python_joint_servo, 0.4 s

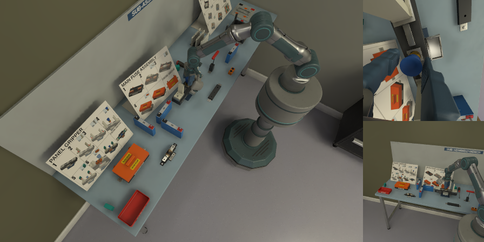R joints -46 51 81 0 47 -29, 483 467 132, 1 0 -100, -97 26 0, 50. Torso joints 306. Base. Camera -131 1174 1334, 32 -35 -88, -66 -75 6
arm.servo_j([-0.801, 0.894, 1.414, -0.002, 0.824, -0.505])
arm.gripper.move(0.050)
torso.move(0.306)
base.move(0.000, 0.000, 0.000)

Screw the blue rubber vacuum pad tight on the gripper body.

arm.servo_j([-0.771, 0.877, 1.452, 0.001, 0.811, -1.510])
